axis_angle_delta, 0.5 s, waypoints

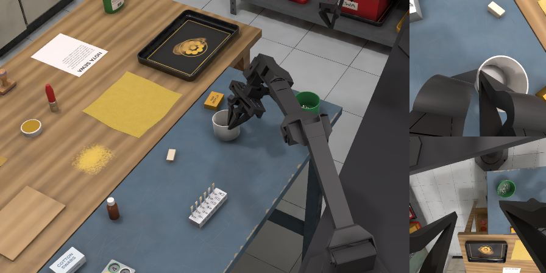R 311 -178 276, -1 -6 -100, -4 100 -6, 66. L 498 104 57, 30 44 -84, 71 -69 -11, 4. Camera -65 1333 1377, 33 -62 -71, -91 -42 -6

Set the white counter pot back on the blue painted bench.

right position: 0.0 0.0 0.0; rotation: 0.82 -0.55 0.12 0.1
left position: -0.1 0.0 -0.2; rotation: -0.21 0.98 0.06 0.3; gripper: 3.0
